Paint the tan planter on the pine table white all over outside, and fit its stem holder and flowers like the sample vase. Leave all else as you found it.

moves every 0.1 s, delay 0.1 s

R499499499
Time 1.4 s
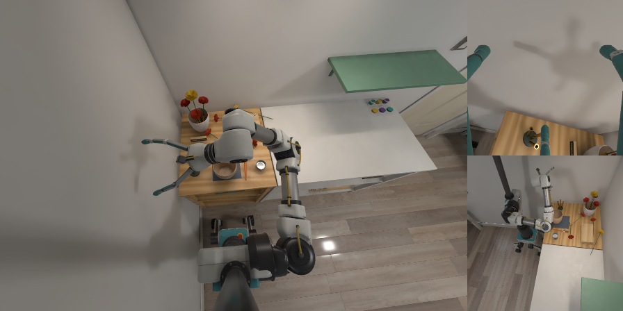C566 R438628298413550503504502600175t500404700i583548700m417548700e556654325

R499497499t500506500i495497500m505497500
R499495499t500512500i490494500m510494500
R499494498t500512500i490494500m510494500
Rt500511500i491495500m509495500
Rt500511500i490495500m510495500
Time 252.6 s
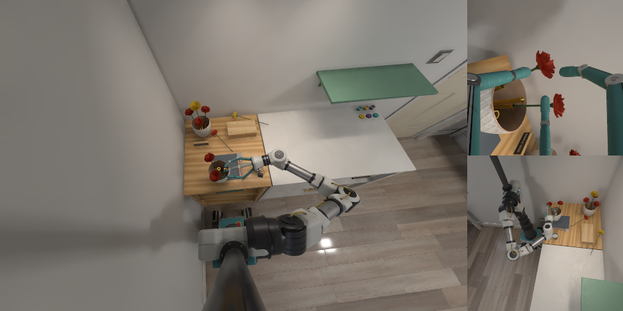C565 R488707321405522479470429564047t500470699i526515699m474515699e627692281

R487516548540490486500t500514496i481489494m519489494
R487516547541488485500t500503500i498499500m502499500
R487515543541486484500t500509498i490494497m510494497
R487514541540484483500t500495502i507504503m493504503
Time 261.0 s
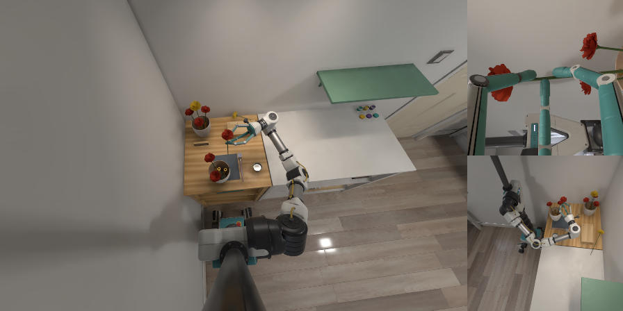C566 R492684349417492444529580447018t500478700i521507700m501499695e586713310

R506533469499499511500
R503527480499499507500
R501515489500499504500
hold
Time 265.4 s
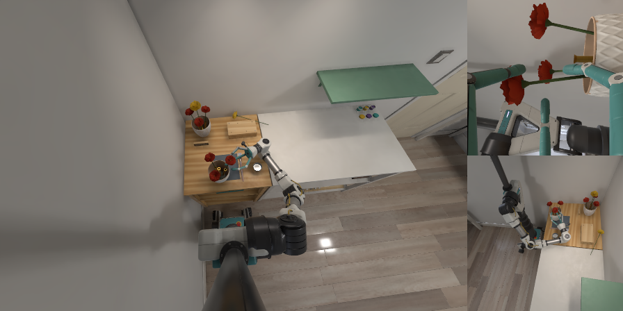C565 R492715335420477444515582445064t500460700i533519700m468519699e584730292

R518507547503509482500t500501500
R514508560504514474500
R507507567505519468500t500502500
R502506568506522465500
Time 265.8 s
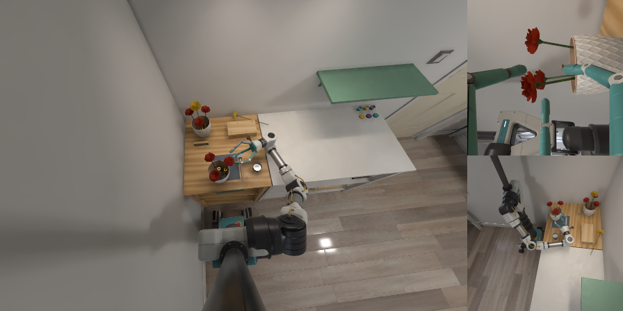C565 R497719349413493450525580446063t500461699i533519700m468519699e587723299

R498505565506524463500
R496504562506526464500
R494504560507527465500
R494503558507528466500
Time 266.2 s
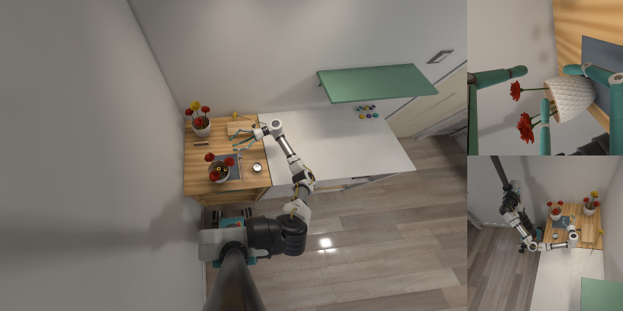C566 R496724374409534475542570442062t500463699i533519700m468519699e594709308

R493504557508529467500
R492505556508531468500
R491506556509531469500
R490507558510532470500
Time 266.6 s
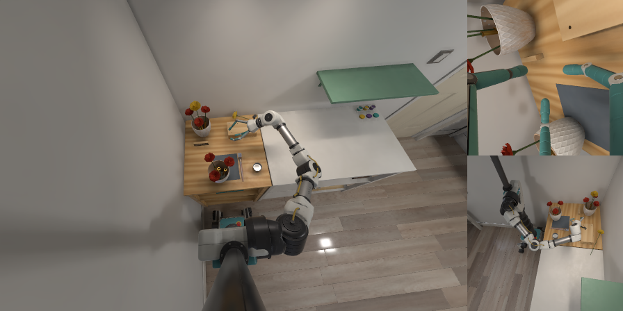C566 R495729396427568508546557432062t500463699i533519700m468519699e595695316

R489508560511532471500
R489510564512532472500
R489512568513532473500
R489515569514530475500
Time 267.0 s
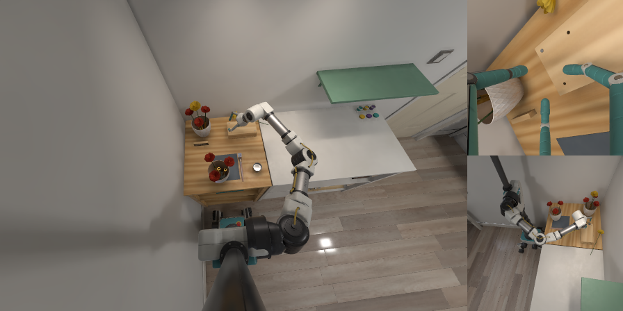C566 R495733419462584538537551423062t500463699i533519700m468519699e583682328

R490518566513527477500
R494520554511521483500
R498521538507513489500
R501518521504507495500
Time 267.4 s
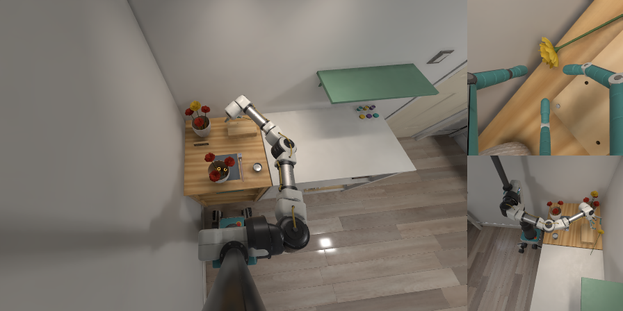C566 R495739444500583556526554420062t500463699i533519700m468519699e556674337

R502512508
R501505501
hold
hold
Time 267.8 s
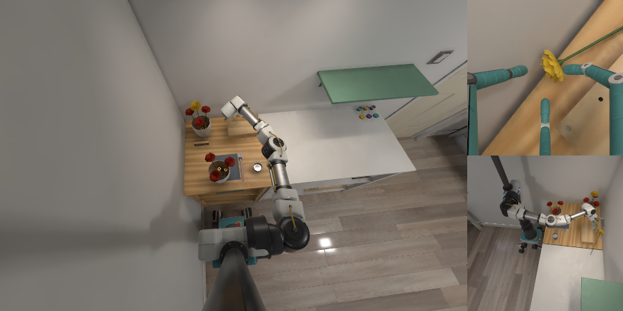C566 R496743450507580559523556421062t500463699i533519700m468519699e548674338

hold
hold
hold
R498499498
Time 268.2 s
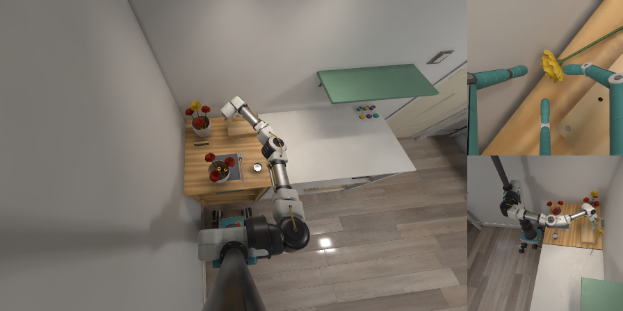C566 R496744450507580559523556421062t500463699i533519700m468519699e547674338

hold
hold
hold
Rt500513500i502501499m511494500
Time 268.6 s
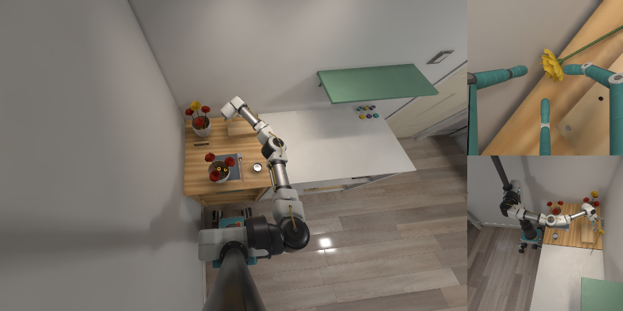C566 R495744450507580559523556421062t500463699i533519700m468519699e547675338

Rt500512501i502501500m512493501
Rt500512501m512493501
Rt500511500m510494500
hold
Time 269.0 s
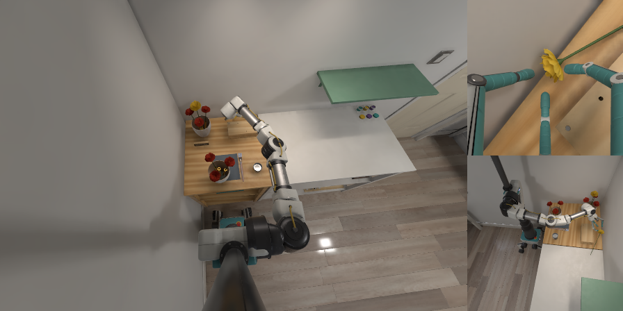C566 R495744450507580559523556421046t500476700i535520700m480512700e547675338

hold
hold
hold
hold
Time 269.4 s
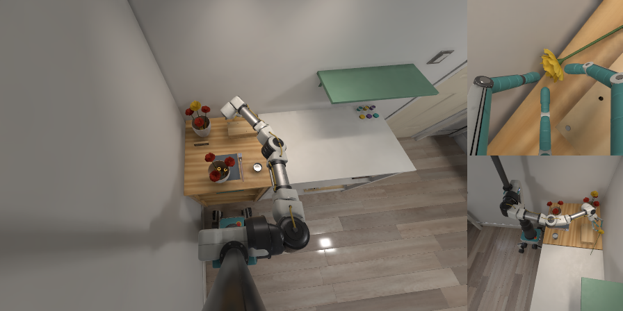C566 R495744450507580559523556421035t500484700i535520700m486508700e547675338

hold
hold
R500498499
hold
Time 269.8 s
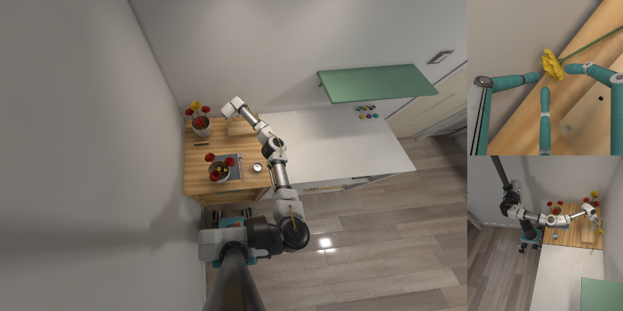C566 R495744450507580559523556421035t500484700i535520700m487508700e547675338

hold
R500505503
R501512508
R501518512
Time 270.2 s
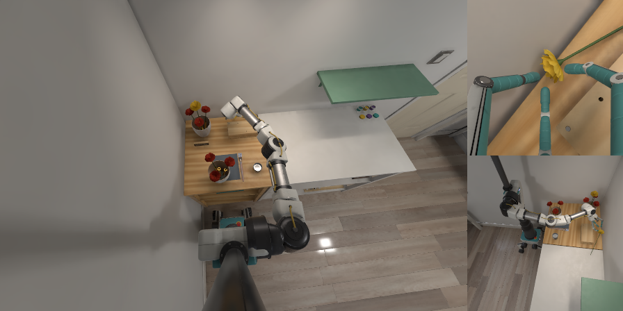C566 R496744450507580559523556421035t500484700i535520700m487508700e547675338

R502518513
R501514510
R501510507
R501505503
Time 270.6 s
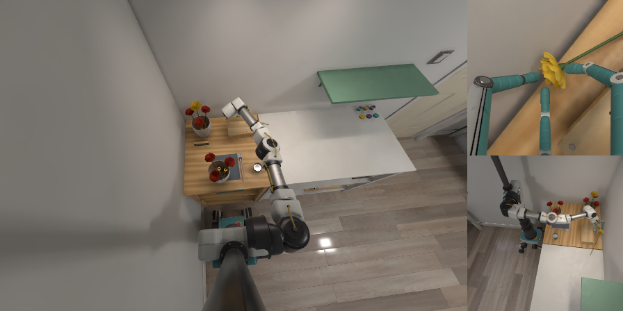C566 R496751455507581559523556420035t500484700i535520700m487508700e539676337

hold
hold
hold
hold
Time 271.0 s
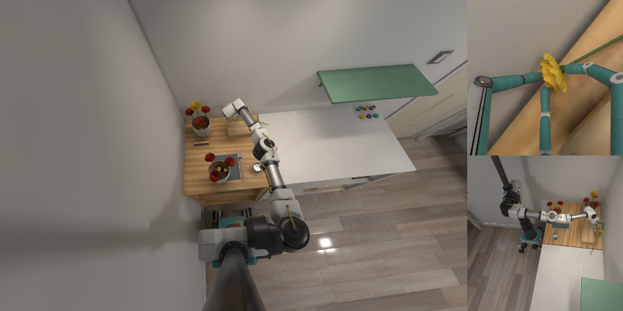C566 R497752456507580559523556421035t500484700i535520700m487508700e536676337

hold
hold
hold
hold
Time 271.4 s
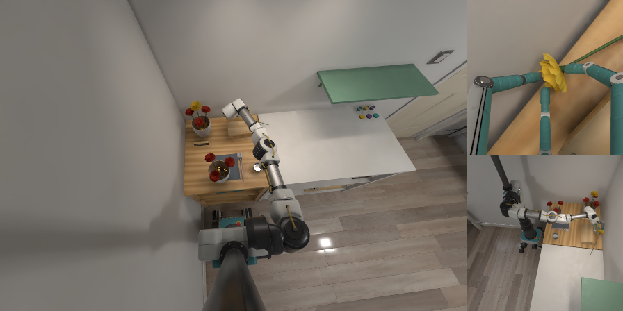C566 R497752456507580559523556421035t500484700i535520700m487508700e536676337

Rt500503500i497499501m503498500
hold
Rt500503500i497498500m503498500
Rt500502500i496498500
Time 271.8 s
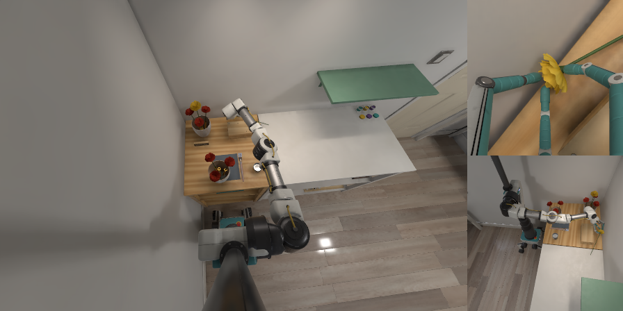C566 R497752456507580559523556421030t500487700i533519701m489507700e536676337

Ri496498500
Ri496498500
Ri496498500
Rt500501500m502500500
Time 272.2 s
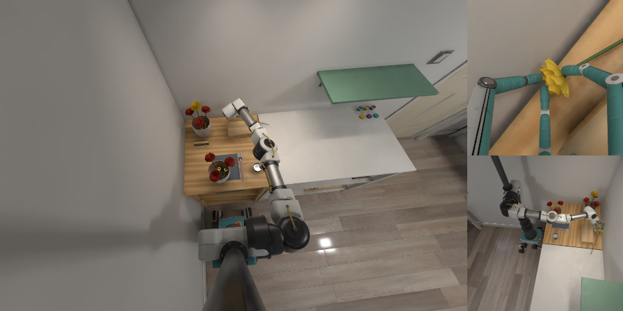C566 R497752456507580559523556421026t500488700i530517701m490506700e536676337

Rt500502499m503500499
hold
Rt500502499m503500499
hold
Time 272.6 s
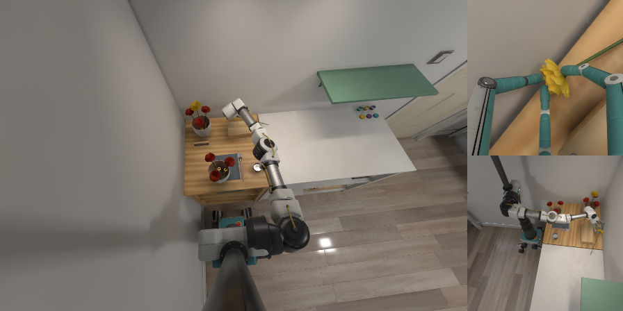C566 R497752456507580559523556421025t500489699i530517701m490505700e536676337

hold
R500498497t500501500i498499500m501500500
Rt500499500i499500500m500499500
Ri501500500m499500500
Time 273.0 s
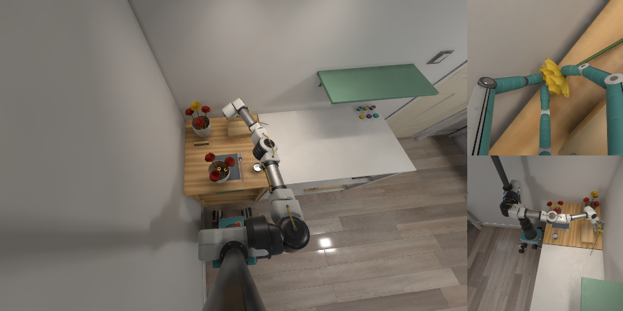C566 R497752456507580559523556421025t500489699i530517701m490506700e537676337

R500497498t500498500i502501500m498501500
R499495496t500498500i503501500m498502500
R498490492t500494500i503502500m495503500
R498479484t500486500i506504499m488507500
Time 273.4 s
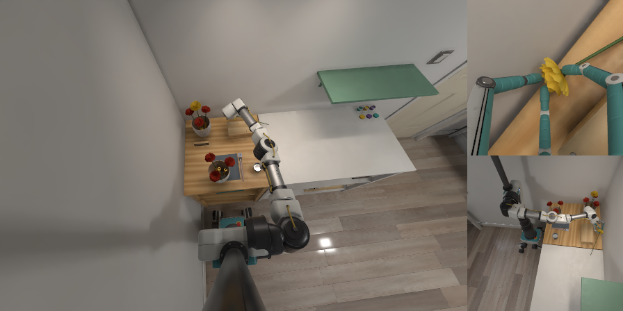C566 R497752456507580559523556421029t500487699i532518701m488506700e537676337

R497469477t500482500i509506499m484509500
R497467476t500483500i511507499m484509500
R497474479t500490500i506504499
R497491491i501501499
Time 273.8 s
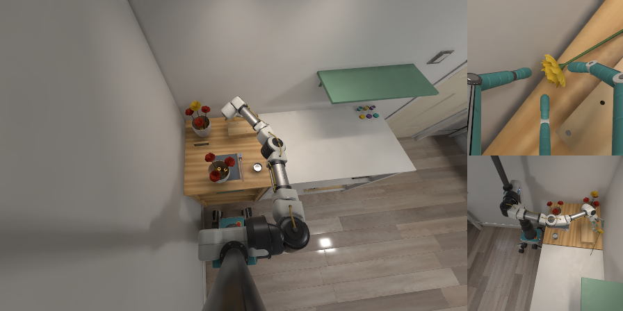C566 R496743450507580560523557421063t500467699i542524700m472516700e548674338

R499505502i497499500
R499509506i497498500
R499506504i496498500
Ri496497500
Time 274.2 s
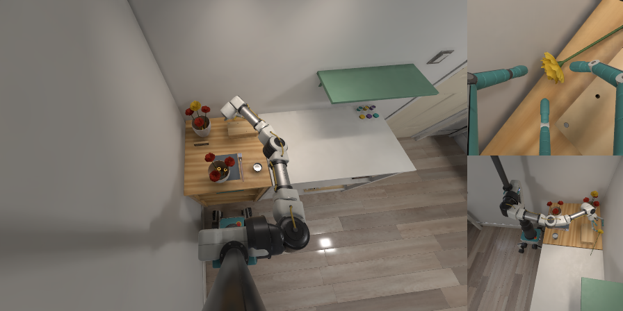C566 R495743449507580559523556421069t500463699i542524700m467518700e548674338

R500499498i496497500
Ri496498500
Ri496498500
Ri496498500
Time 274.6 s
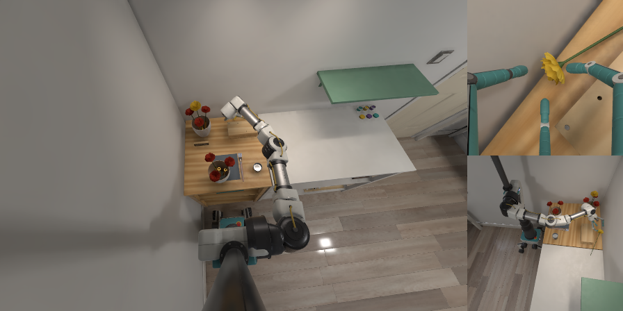C566 R496744449507580559523556421065t500463699i537521700m467518700e548674338

Ri497498500
R499499499
R499499500
hold
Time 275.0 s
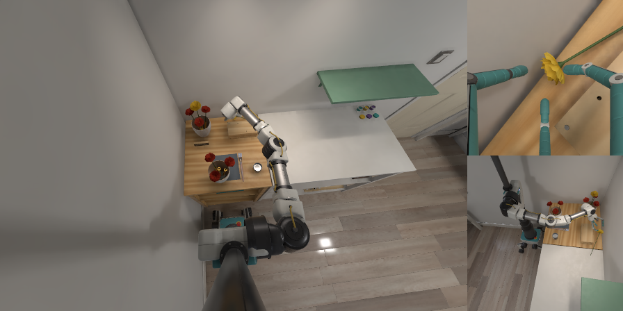C566 R496744449507580559523556421062t500463699i533519700m467518700e548674338

hold
hold
Rt500512500i502501500m511494500
Rt500512501m513493500
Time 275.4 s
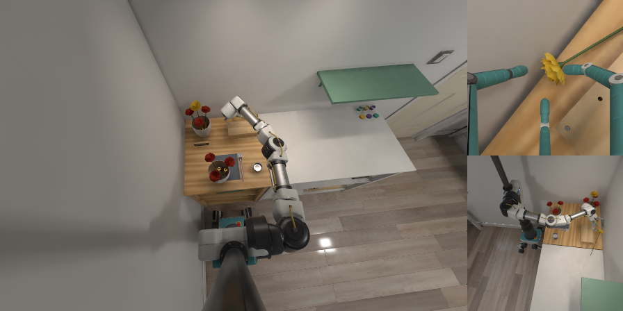C566 R496744450507580559523556421062t500463699i533519700m467518700e547674338

Rt500512501m513493500
Rt500511500m510494500
hold
hold
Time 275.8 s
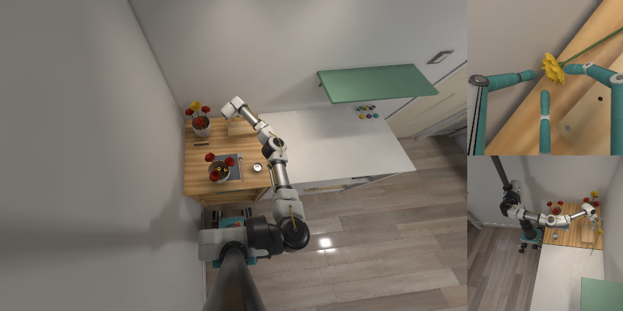C566 R496744450507580559523556421040t500480700i534520700m483510700e547674338

hold
hold
hold
R500506501500498500500
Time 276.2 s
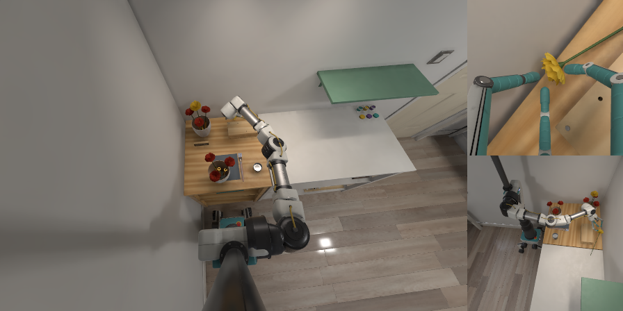C566 R496744450507580559523556421035t500484700i534520700m486508700e547674338

R500513503500497499500
R501518506500496499500
R500518507
R501514507
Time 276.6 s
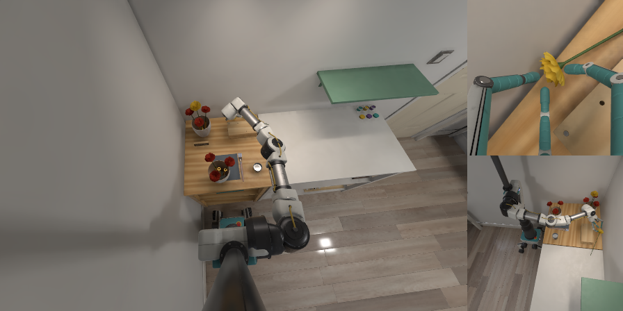C566 R496748451506581559526556421035t500484700i534520700m486508700e546676337

R500510506
R500505503501500500500
hold
hold
